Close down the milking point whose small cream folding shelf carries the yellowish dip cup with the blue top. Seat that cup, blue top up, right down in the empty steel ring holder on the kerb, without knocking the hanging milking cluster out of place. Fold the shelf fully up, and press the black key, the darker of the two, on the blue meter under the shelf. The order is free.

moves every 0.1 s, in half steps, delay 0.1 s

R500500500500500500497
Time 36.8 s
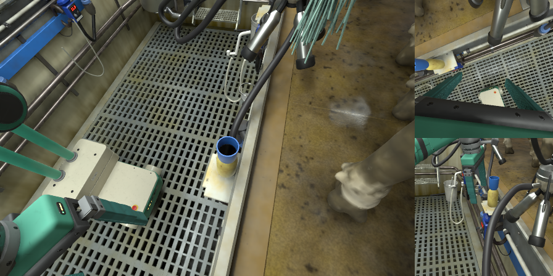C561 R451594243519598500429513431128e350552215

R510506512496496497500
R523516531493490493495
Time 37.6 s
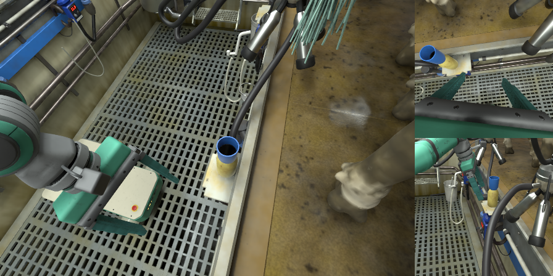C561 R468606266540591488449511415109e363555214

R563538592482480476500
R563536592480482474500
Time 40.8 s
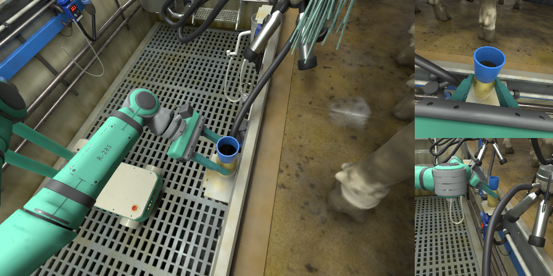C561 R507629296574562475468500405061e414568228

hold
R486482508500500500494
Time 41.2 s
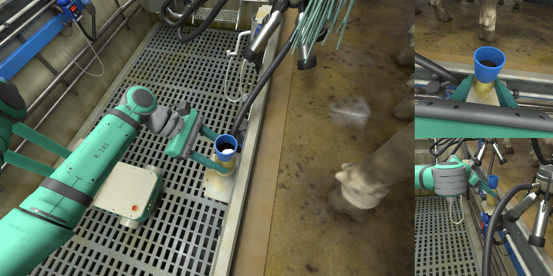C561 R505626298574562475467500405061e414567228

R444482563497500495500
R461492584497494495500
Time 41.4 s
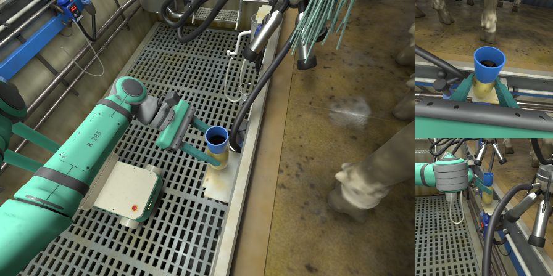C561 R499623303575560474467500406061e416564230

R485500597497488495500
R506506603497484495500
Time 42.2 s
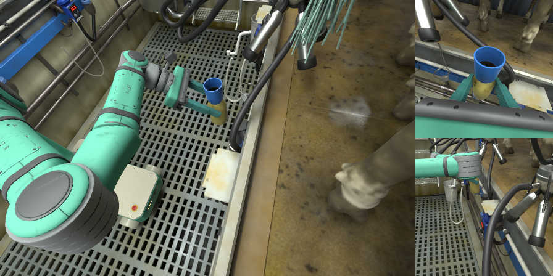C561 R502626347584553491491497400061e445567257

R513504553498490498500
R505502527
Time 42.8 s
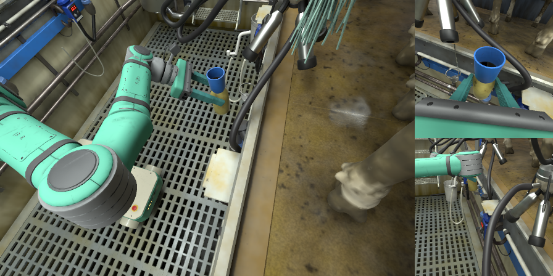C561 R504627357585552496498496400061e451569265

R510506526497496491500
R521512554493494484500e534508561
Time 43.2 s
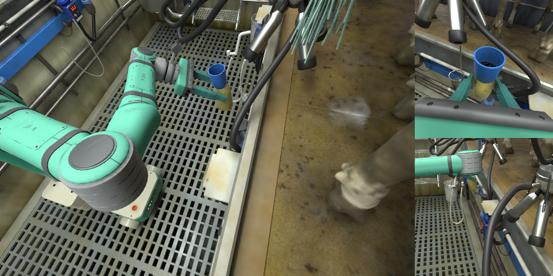C561 R508629365589545497501492400061e454570272

R536522596490490476500
R536520594490490476500
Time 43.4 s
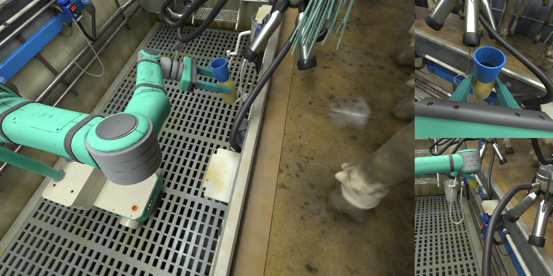C561 R512631376593537499504488401061e459572283

R538518584491490480500
R540516570493492484500
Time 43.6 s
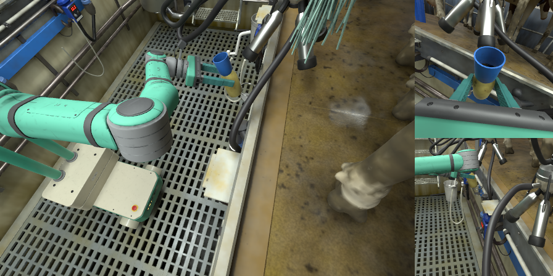C561 R516633386596529501506484401061e463575294

R544514550
R544514536
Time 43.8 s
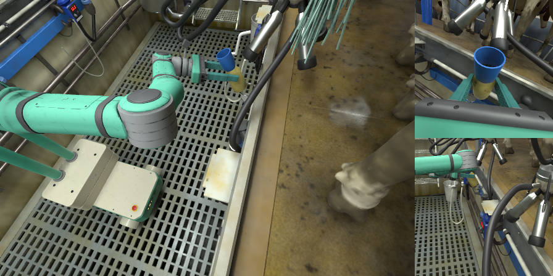C561 R520635393597524503507481402061e464578302

R538514525500498500500
R530514515
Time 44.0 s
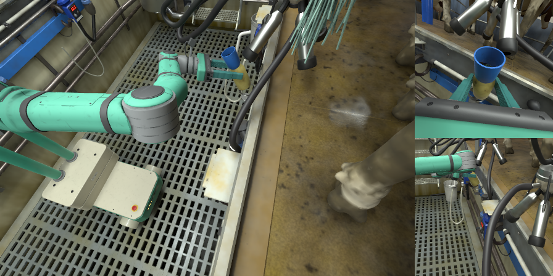C561 R525637397597524503507481402061e465580306

R521514506
R514516500502500502500
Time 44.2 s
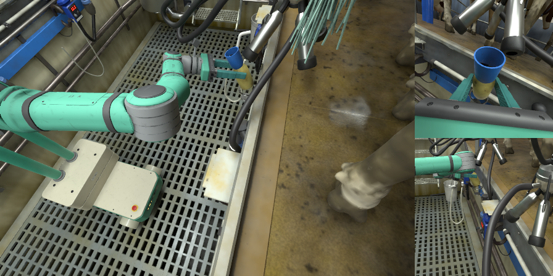C561 R528639398597523503508481402061e465581308

R511520498503500507500
R507522497504500511500e499500494
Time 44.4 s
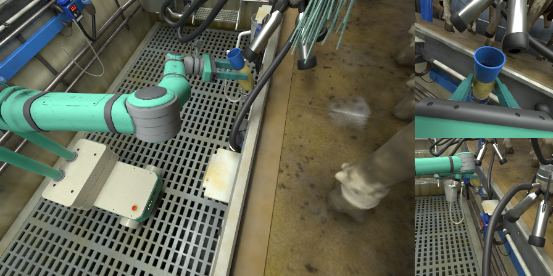C561 R529641398597525503508482402061e465582308

R505522497504500513500
R505522497505500515500
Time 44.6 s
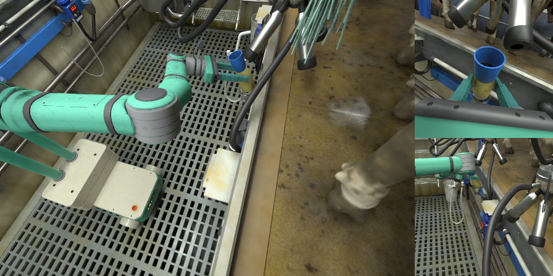C561 R530643398596529504509484402061e465582307

R509520495507500519500
R513518494506500523500
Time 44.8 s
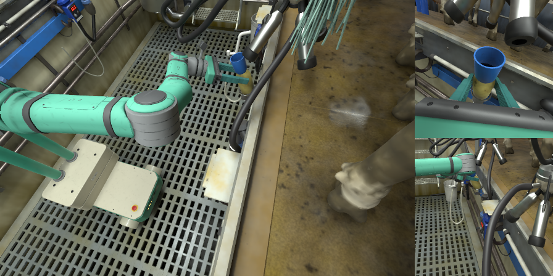C561 R531646397594535504509486401061e465583306

R515518497508500526500
R515518495510500526500
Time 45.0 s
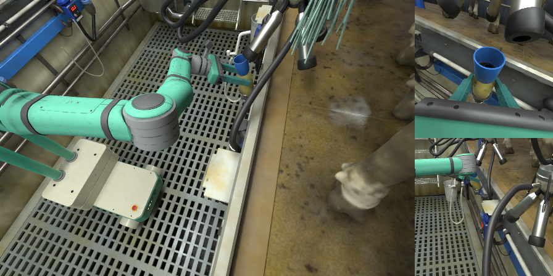C561 R533648397590544505511490401061e465582303

R513516494510500526500
R513518494508500524500
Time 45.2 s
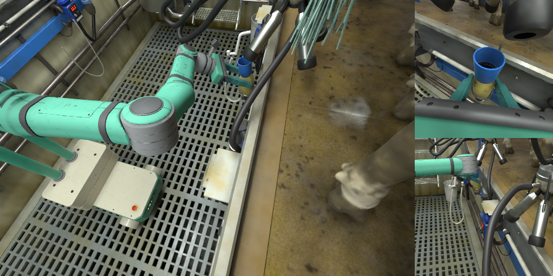C561 R534650396585552507511495401061e464582301

R511520498505498517500
R506522499504498513500
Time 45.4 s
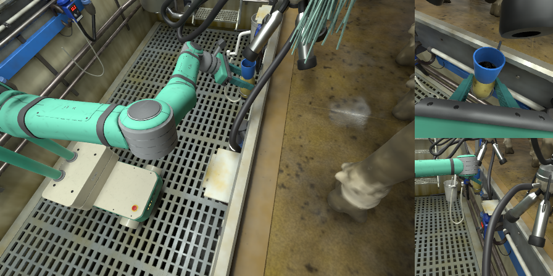C561 R536652396580559508512498401061e464582298

R502526498
R502526498
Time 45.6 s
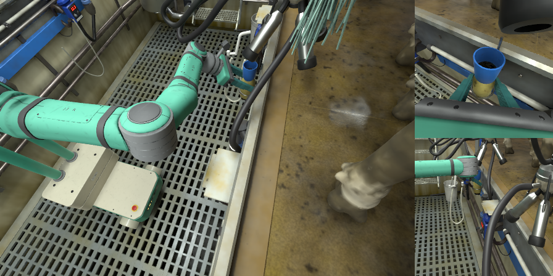C561 R536655396577563510512500401061e464583298

R500516498
hold
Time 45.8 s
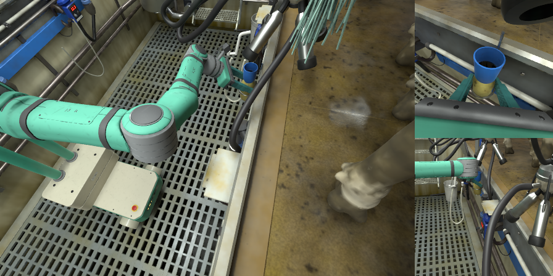C561 R536657396578562510512500401061e463585298

hold
R500508500500500502526
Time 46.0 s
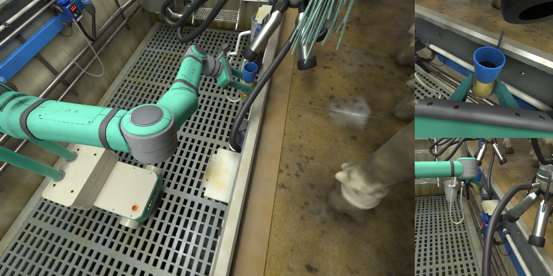C561 R536657396578562510512500401060e463585297

hold
hold
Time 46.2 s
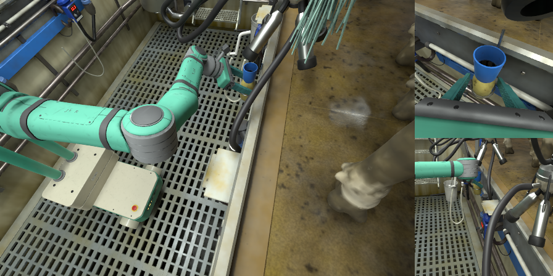C561 R536658396578562510512500401087e463585297

hold
R494498499
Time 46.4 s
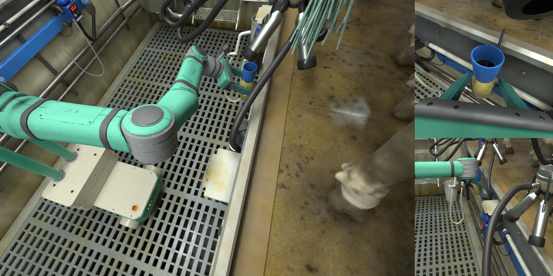C561 R536658396578562510512500401086e463586298

R472494495
R445490490500502500494e497488485
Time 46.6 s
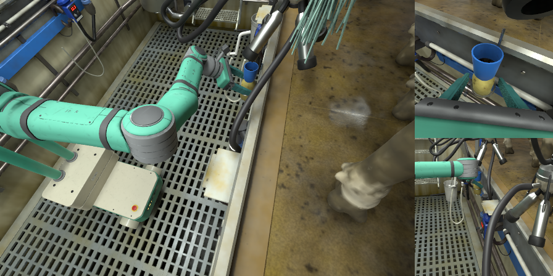C561 R535658396578562510513500401086e463586297

R421494478e494490477
R407504461500504500482e492500464
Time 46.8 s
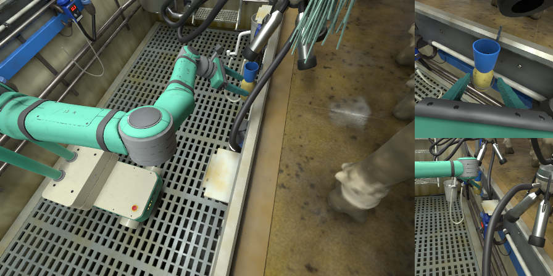C561 R528656394578562509512500401080e463584296

R417516430500508498500e485510449
R429528406499512496480
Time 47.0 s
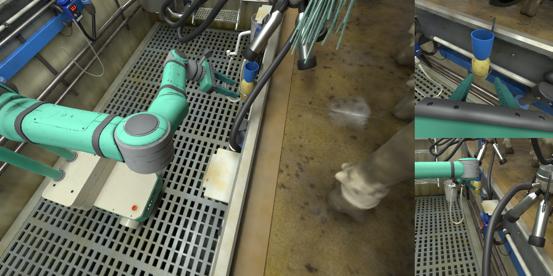C561 R517657389578562508510500401062e462584292

R436534393499514496500
R438534393499514496485
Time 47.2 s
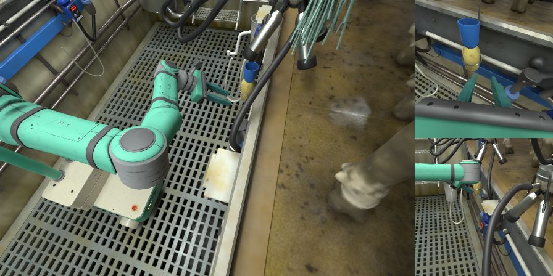C561 R510661377580560505506500400042e460586284

R440536392499514496500
R442538390499516496488e465524435
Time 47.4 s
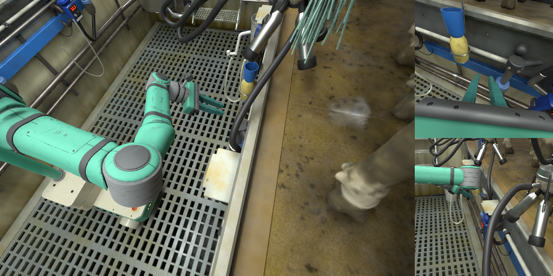C561 R503664366581559501501500400027e457589276

R447540389499518496500e463524436
R449542389498518498494e458528438
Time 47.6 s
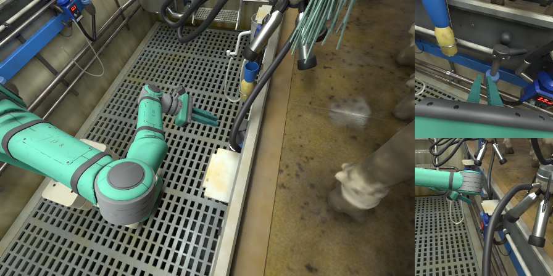C561 R497669353582558496495500400015e453592269

R451546388500520498500e454528437
R455548388500520498500e452528439
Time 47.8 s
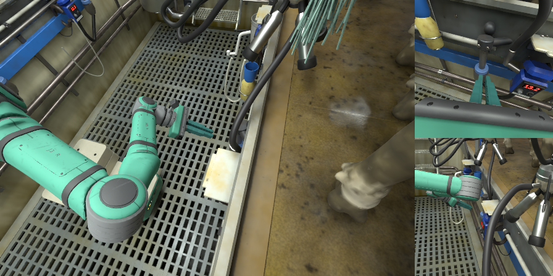C561 R491673341582557490488500401009e448595261

R457548387498520500500
R459550389498522500491
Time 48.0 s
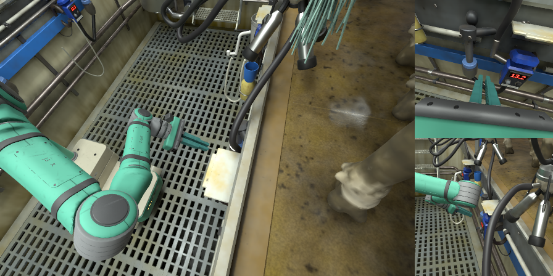C561 R486679328581556485481501402009e443598254

R462548394498522500500
R465544400498520500500
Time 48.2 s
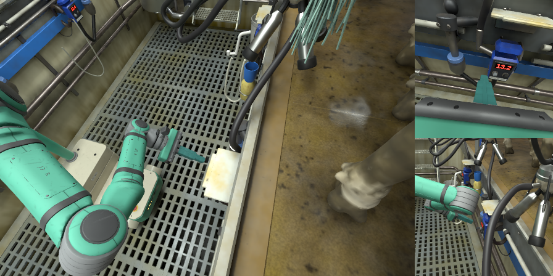C561 R482684316580556478473500404000e436601247

R472536420500516500500
R479526446500510500500
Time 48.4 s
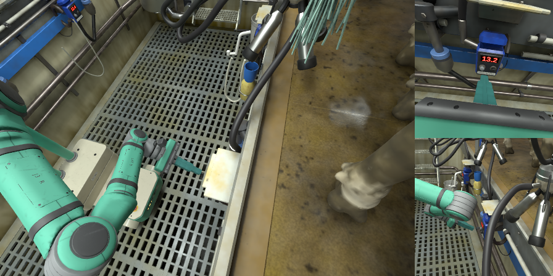C561 R478689306578555472466500406000e431603242

R488512474
R497502493500502500500
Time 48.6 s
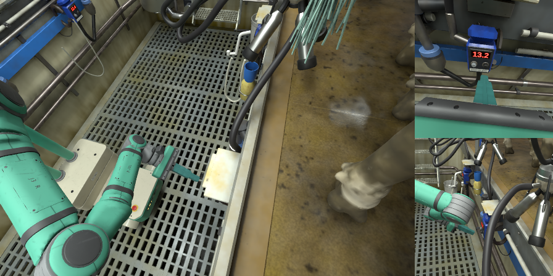C561 R476691301578555470464500407000e427604239

hold
hold
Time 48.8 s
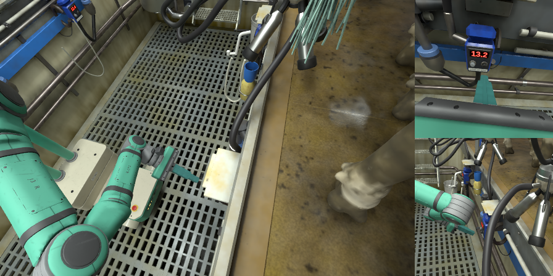C561 R476691301578555470463500407000e426604238

hold
R519500493
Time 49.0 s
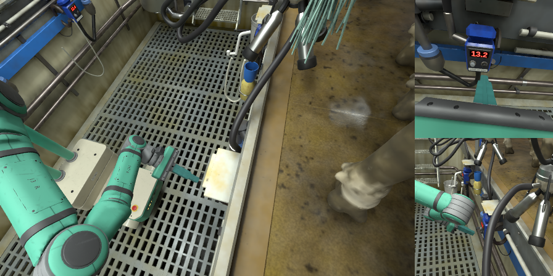C561 R476691301577555469463500407000e426604238

R537500488
R539500487
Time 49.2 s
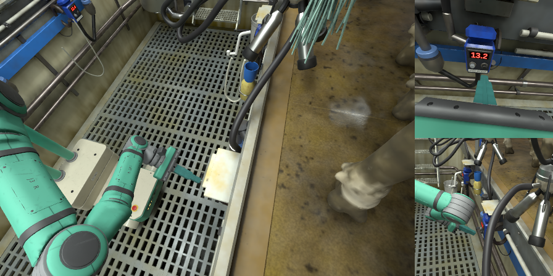C561 R479691300578555469463500407000e426603238

R534500490
R528500491
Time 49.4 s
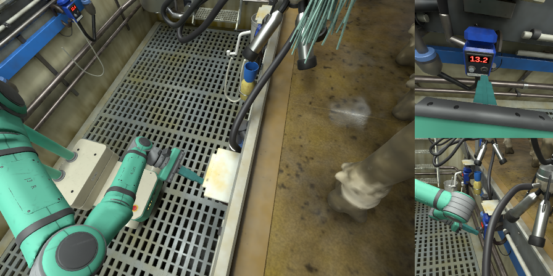C561 R483691298577555469463500407000e426601238

R521498494
R517498495
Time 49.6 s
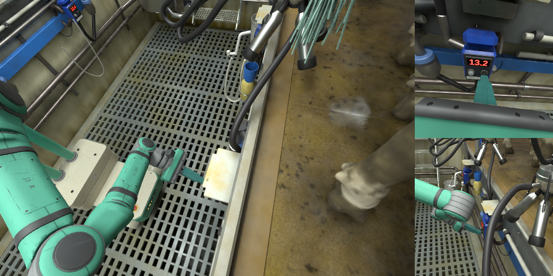C561 R486691297577555469463500407000e427600238

R515500495
R511500496
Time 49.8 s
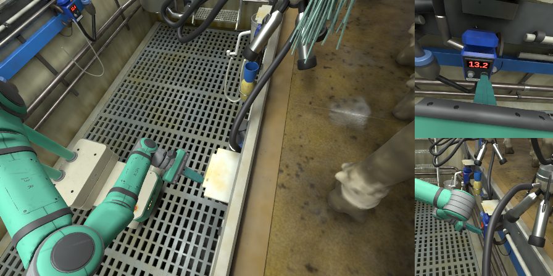C561 R487691297577556469463500407000e427599238

hold
hold
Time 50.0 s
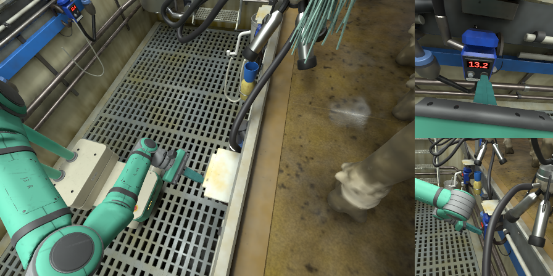C561 R487691297577556470463500407000e427599237

R485496505
R463488512
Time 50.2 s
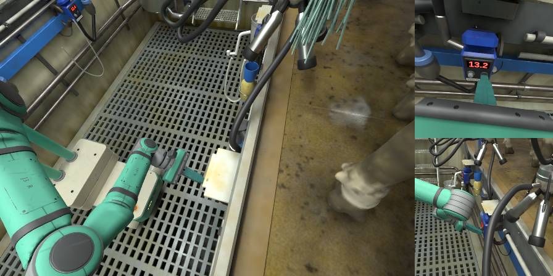C561 R487691297577556469463500407000e427599237

R459458513498504498500
R472426509497508495500e509476504
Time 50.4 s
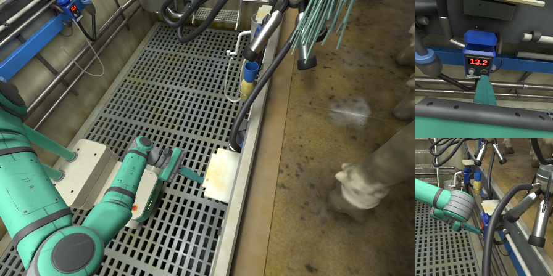C561 R482689298577555469463500407000e426600237

R489406504497508495500
R506400499499508496500
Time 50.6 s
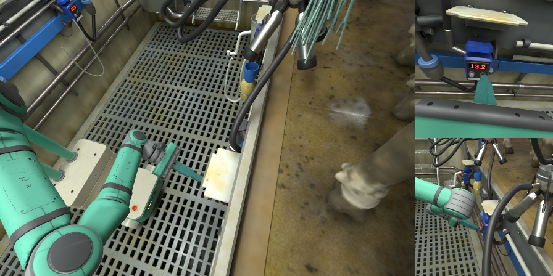C561 R480680299577554466460500408000e427598238

R519408495499508496500
R528422491496506497500
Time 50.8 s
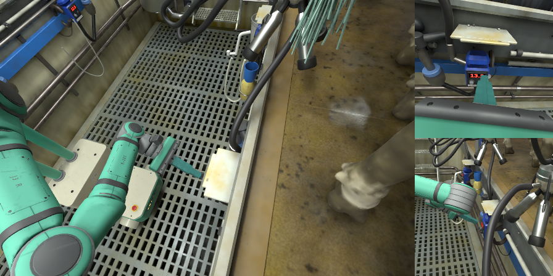C561 R481669299577553464457500410000e427592237

R537438488
R539450489
